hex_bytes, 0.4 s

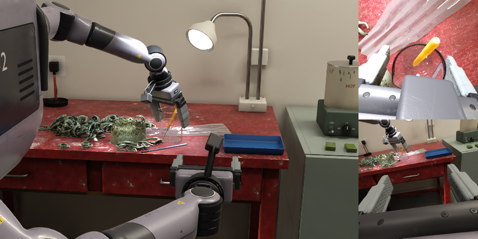R 57 349 918, 10 1 99, 100 0 -10, 94. L -18 424 1490, 24 93 28, 77 0 -64, 94. Camera 487, 0 27 96, 100 -1 0

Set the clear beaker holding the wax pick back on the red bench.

80080080080080080000081D80076F800800800002
